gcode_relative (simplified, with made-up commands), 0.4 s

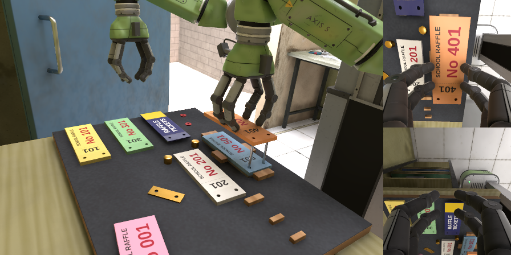R 422 -380 1015, 0 14 -99, -100 -5 0, 23, tips 18 -20 147, 18 20 147, -18 20 147, -18 -20 147. L 315 -56 1006, 0 1 -100, -100 -1 0, 41, tips 18 29 146, 18 -29 146, -18 -29 146, -18 31 146. Base. Camera 678 345 1235, -47 -77 -43, -86 50 6

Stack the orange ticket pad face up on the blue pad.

T2 G91 G1 X-0.3 Y0.4 Z-23.7 A0.0 B0.0 C0.0 S26.6
